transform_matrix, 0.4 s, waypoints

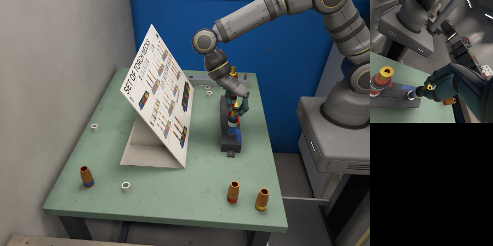R 420 86 133, 0 0 -100, -86 51 0, 8, tips 13 28 104, 21 47 106, 5 50 105. Base. Camera 515 742 627, 6 -76 -64, -100 -7 0
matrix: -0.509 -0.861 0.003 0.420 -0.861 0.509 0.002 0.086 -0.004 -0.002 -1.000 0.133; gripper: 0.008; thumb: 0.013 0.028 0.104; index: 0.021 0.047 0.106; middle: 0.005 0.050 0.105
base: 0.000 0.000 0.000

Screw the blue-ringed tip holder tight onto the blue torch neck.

matrix: -0.899 -0.438 0.004 0.420 -0.438 0.899 -0.001 0.086 -0.003 -0.002 -1.000 0.132; gripper: 0.000; thumb: 0.013 0.033 0.103; index: 0.020 0.045 0.105; middle: 0.005 0.048 0.104
base: 0.000 0.000 0.001
